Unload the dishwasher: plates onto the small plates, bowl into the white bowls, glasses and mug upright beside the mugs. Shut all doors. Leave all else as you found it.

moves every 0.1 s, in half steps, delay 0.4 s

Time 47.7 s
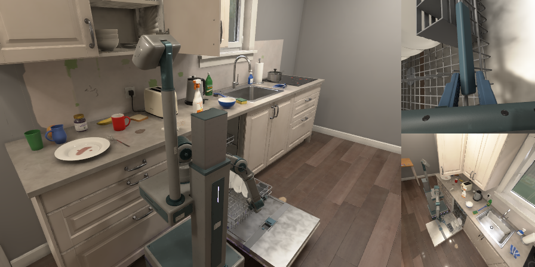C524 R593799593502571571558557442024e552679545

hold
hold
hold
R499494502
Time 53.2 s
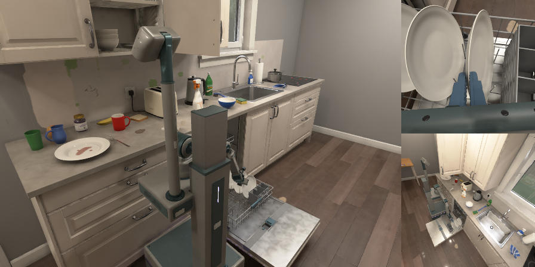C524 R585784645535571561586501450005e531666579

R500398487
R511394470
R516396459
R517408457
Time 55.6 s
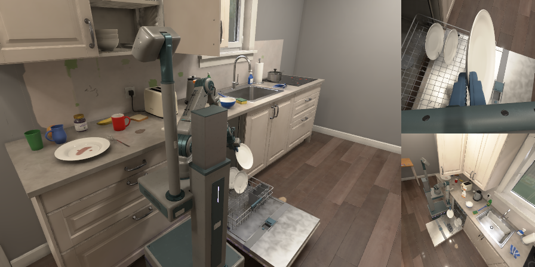C524 R558690619539585536588476460004e496560575

R416384462477492492500e438442385
R416384462479490488500
R413384463477488486500
R413384463479486482500
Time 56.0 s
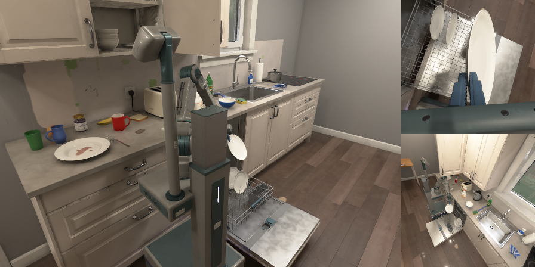C524 R544668613540589523589469466004e482546561

R415386464482486479500
R415384464483484475500
R414384466486482474500
R414384468488480473500
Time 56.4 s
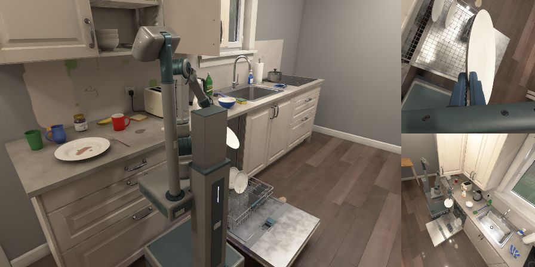C524 R526644605545589511588458478004e472536536

R411384469491476471500
R411384471493474472500
R408384472497470471500
R407384474501468473500
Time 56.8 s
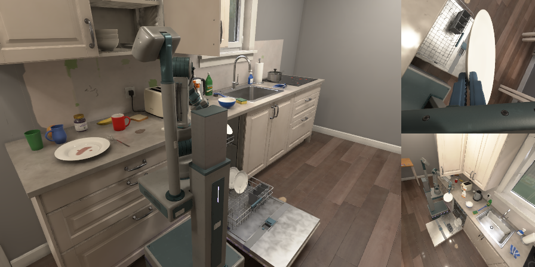C524 R508621597557582506582443493004e477533515

R407384474504464476500
R407384476506462477500
R406382478508458477500
R404380479510458478500
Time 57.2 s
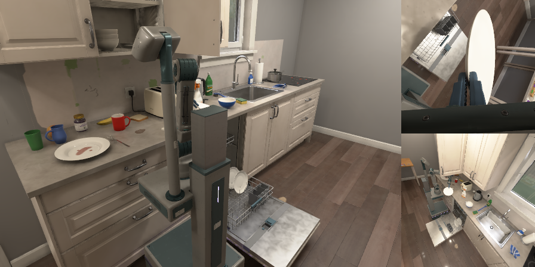C524 R490598590570570514570429509004e483534504

R405378480511456481500
R407378482515454482500
R406376484515450486500
R408376485515448488500
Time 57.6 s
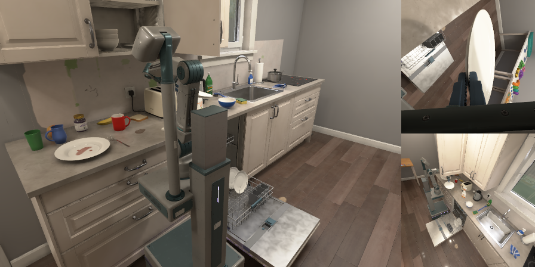C524 R468571584573556539551418524004e488535499

R407378489515444493500
R406380495514442496500
R404380503511440500500
R405382511506440500500
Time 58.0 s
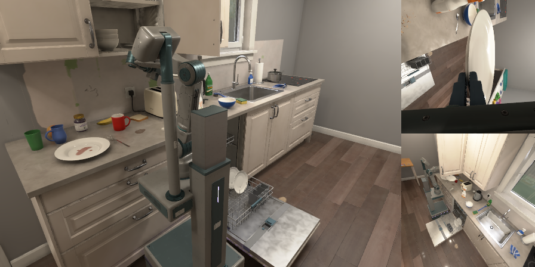C524 R451549580562546563535411530004e489535498

R403388528501442496500
R405398547498446493500
R414424576499452491500
R429452596498458493500
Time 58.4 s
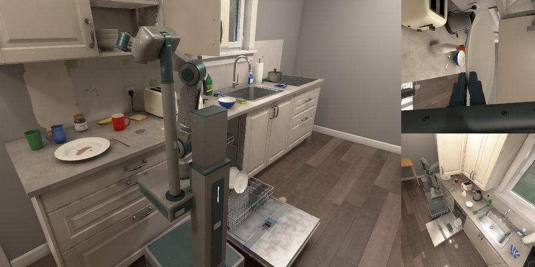C524 R429522579527538588517408535004e489535501

R448478613501466496500
R460496622503470499500
R469508627502472501500
R474510624502474501500
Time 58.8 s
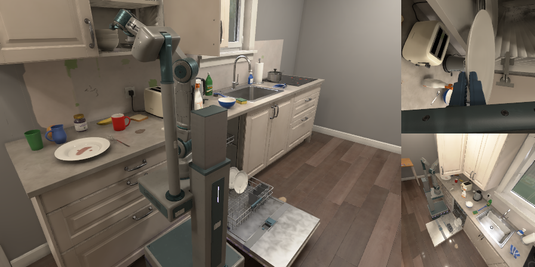C524 R413505587497541591500409541004e480533508

R479510609504478501500
R484506588504484501500
R495502551503492503500
R499500521501498503500
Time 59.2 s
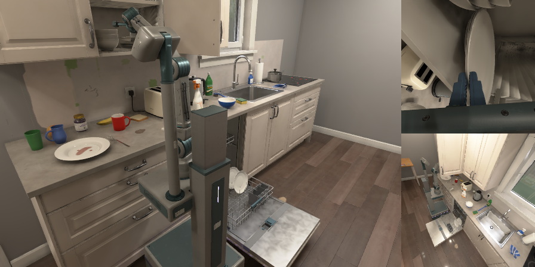C524 R403502610476542588488409540004e470533516

hold
hold
R500506513499502502500
R499512521496502505500
